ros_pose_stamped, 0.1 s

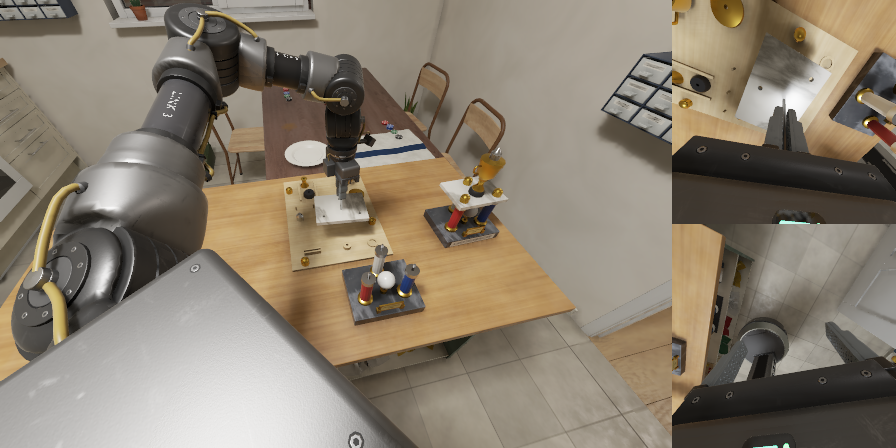R 528 -351 265, 0 0 -100, 0 -100 0, 110. L 528 392 166, 0 0 -100, -46 -89 0, 6. Base. Head 41 48. Camera 110 52 635, 51 44 -74, 65 -76 0
right_pose: {position: {x: 0.5276, y: -0.3514, z: 0.2650}, orientation: {x: 1.000, y: 0.000, z: -0.001, w: 0.000}}
right_gripper: {position: 0.1100}
left_pose: {position: {x: 0.5281, y: 0.3924, z: 0.1661}, orientation: {x: 0.972, y: -0.236, z: 0.000, w: 0.001}}
left_gripper: {position: 0.0058}
base: {forward: 0.0000, left: 0.0000, turn_left: 0.000}
head: {pan: 0.711, tilt: 0.834}

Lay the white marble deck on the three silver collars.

right_pose: {position: {x: 0.5274, y: -0.3520, z: 0.2648}, orientation: {x: 1.000, y: 0.000, z: 0.000, w: 0.000}}
left_pose: {position: {x: 0.5093, y: 0.3471, z: 0.1939}, orientation: {x: 0.974, y: -0.227, z: -0.001, w: 0.001}}
left_gripper: {position: 0.0000}
